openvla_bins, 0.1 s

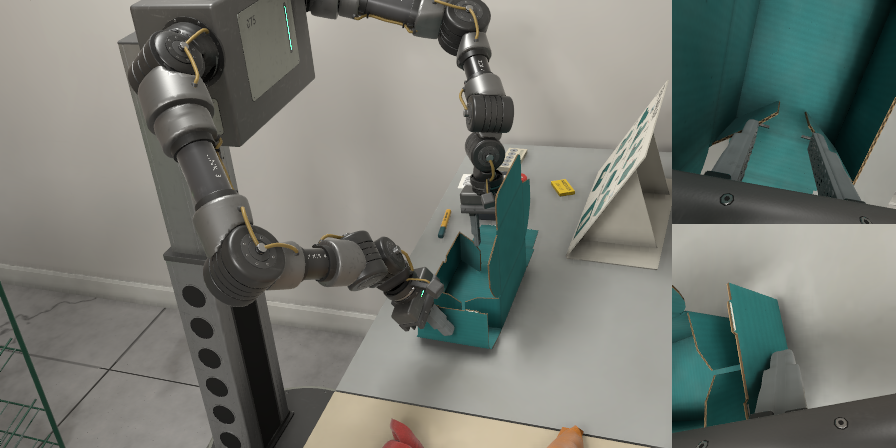R 210 199 1565, 64 62 44, -34 75 -56, 0. L 337 35 1776, 15 90 42, -92 -3 39, 51. Base. Camera 1031, -12 -86 -49

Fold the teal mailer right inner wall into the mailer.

130 118 131 119 127 132 0 128 128 128 128 128 128 117 128 128 128
